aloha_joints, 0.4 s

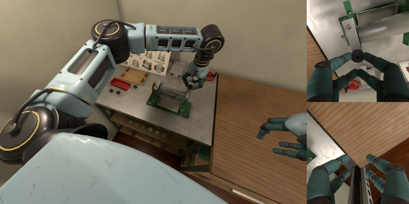R joints 88 73 -72 127 -81 103 -4, 371 -266 214, 0 0 -100, -51 -86 0, 32, tips 19 -24 131, 19 24 131, -19 24 131, -19 -25 131. L joints 100 18 -97 81 -86 84 144, 534 36 175, 12 -2 -99, 15 99 0, 18, tips 19 17 130, 19 -18 131, -19 -5 126, -19 5 126. Torso joints 709. Base. Head 29 56. Camera 117 33 557, 49 27 -83, 48 -88 0
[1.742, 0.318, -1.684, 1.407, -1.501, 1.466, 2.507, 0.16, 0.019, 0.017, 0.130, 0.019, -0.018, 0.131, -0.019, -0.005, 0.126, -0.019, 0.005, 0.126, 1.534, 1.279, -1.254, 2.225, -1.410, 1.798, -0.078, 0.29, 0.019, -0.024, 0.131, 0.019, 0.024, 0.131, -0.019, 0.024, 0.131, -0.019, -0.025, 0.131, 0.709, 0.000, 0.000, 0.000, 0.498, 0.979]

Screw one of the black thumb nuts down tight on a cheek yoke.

[1.682, 0.329, -1.602, 1.388, -1.446, 1.477, 1.364, 0.03, 0.019, -0.004, 0.121, 0.019, 0.013, 0.115, -0.019, 0.011, 0.117, -0.019, -0.011, 0.117, 1.535, 1.282, -1.253, 2.229, -1.410, 1.797, -0.077, 0.29, 0.019, -0.025, 0.131, 0.019, 0.024, 0.131, -0.019, 0.025, 0.131, -0.019, -0.025, 0.131, 0.709, 0.000, 0.000, 0.000, 0.497, 0.979]
